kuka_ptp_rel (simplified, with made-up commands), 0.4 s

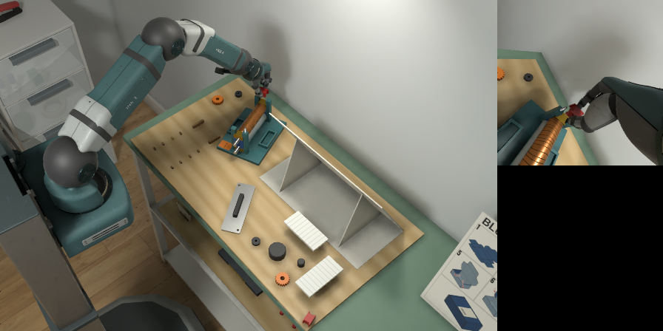R joints -17 61 79 2 -12, 715 209 154, 7 -11 -99, 89 45 1, 7, tips 16 32 124, 16 62 126, 7 45 63. Torso joints 855. Base. Camera -47 -895 1467, 33 52 -78, 83 -56 -2

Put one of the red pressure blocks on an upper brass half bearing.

PTP_REL {A1 0.07, A2 1.66, A3 -0.47, A4 -1.75, A5 0.69}
GRIP(0.0)
